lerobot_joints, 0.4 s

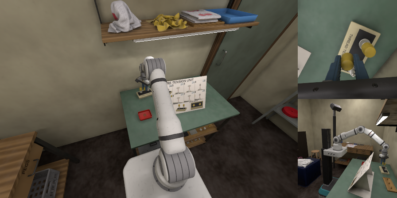R joints 6 59 67 0 54 -130, 740 -74 108, -1 0 -100, 83 55 0, 24. Torso joints 579. Base. Head -18 48. Camera -1 126 809, 64 -21 -74, -31 -95 0
{"j1.pos": 6.2, "j2.pos": 59.5, "j3.pos": 66.7, "j4.pos": 0.1, "j5.pos": 54.2, "j6.pos": -129.7, "grip.pos": 22, "t1.pos": 579.0, "forward.pos": 0.0, "left.pos": 0.0, "turn_left.pos": 0.0, "pan.pos": -17.9, "tilt.pos": 47.9}

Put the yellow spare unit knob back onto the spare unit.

{"j1.pos": 8.4, "j2.pos": 64.3, "j3.pos": 55.2, "j4.pos": -0.1, "j5.pos": 60.6, "j6.pos": -149.2, "grip.pos": 0, "t1.pos": 578.9, "forward.pos": 0.1, "left.pos": 0.0, "turn_left.pos": 0.0, "pan.pos": -17.8, "tilt.pos": 47.9}
